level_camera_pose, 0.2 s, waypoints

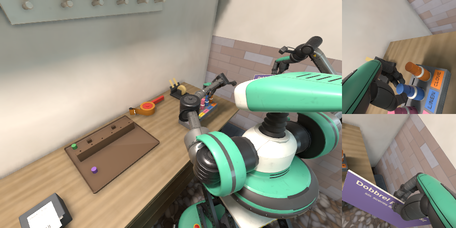R 595 375 805, 0 100 0, -1 0 100, 0, tips 16 39 124, 25 51 126, 5 52 125, -10 43 56, -22 42 51. L 274 592 934, -17 98 5, 15 8 -99, 17, tips 15 -30 124, 24 -62 125, 6 -63 125, -10 -43 56, -22 -42 51. Base. Camera 717, 1 63 77, 100 -2 0
R649594451500600500499500600000t500500500i500500500m500500500r500500500l500500500 L568648484483598505515508401017t500500500i500500500m500500500r500500500l500500500 B500500500

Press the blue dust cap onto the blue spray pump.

Rt504522491i496489495m500492496r500499500 L569650483483598505515508401002t502485496i498509497m500506498
